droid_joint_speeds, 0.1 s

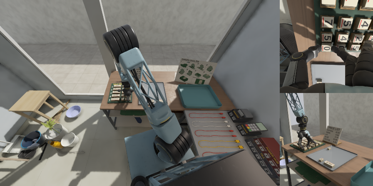R joints -24 44 -14 115 25 22 6, 640 121 50, 4 -1 -100, 96 -26 4, 29, tips 0 -27 176, 30 118 163, 0 25 178, -30 118 163. Torso joints 563. Camera 13 182 908, 60 -18 -78, -29 -96 0

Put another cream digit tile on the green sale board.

[0.00, 0.02, 0.01, -0.01, 0.00, -0.01, 0.00, 0.90, 0.000, 0.000, 0.000, 0.000, 0.000, 0.000, 0.000, 0.000, 0.000, 0.000, 0.000, 0.000, 0.000]
